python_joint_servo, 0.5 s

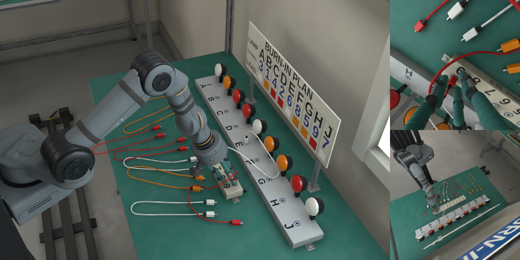R joints 68 -58 53 108 78 -14 -134, 568 -288 859, 32 -27 -91, -71 57 -42, 30. Torso joints 817. Base. Camera -146 -888 1945, 50 54 -68, 72 -69 -2
arm.servo_j([1.184, -1.007, 0.932, 1.887, 1.353, -0.250, -2.330])
arm.gripper.move(0.030)
torso.move(0.817)
base.move(0.000, 0.000, 0.000)

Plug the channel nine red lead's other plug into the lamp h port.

arm.servo_j([0.874, -0.735, 0.485, 2.259, 1.752, -0.353, -2.474])
torso.move(0.816)
